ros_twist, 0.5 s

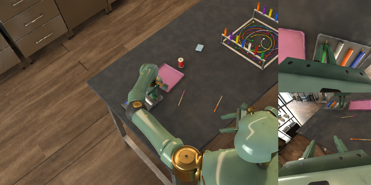R 378 124 105, -1 87 -50, 100 1 0, 60. L 548 498 20, -1 0 -100, -83 55 0, 14. Camera -343 149 1399, 53 26 -81, 23 -96 -16

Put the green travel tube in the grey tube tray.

right_twist: {linear: {x: 0.000, y: 0.000, z: 0.000}, angular: {x: 0.00, y: 0.00, z: 0.00}}
right_gripper: {position: 0.060}
left_twist: {linear: {x: -0.001, y: 0.000, z: 0.001}, angular: {x: 0.00, y: 0.00, z: 0.00}}
left_gripper: {position: 0.029}
